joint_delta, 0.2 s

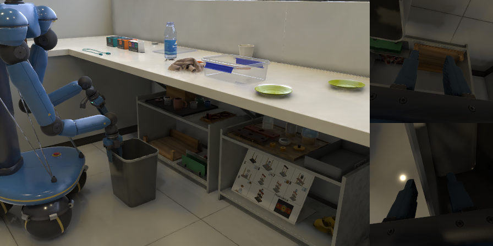R joints -43 13 75 0 -84 99, 408 87 269, 5 4 -100, 82 56 7, 48. L joints 7 -26 142 -13 -91 25, 339 294 452, 39 26 -88, -57 83 0, 40. Torso joints 223. Base. Camera 652 -1709 1091, 7 94 -33, 100 -7 0

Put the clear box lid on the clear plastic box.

R501498510500492499502
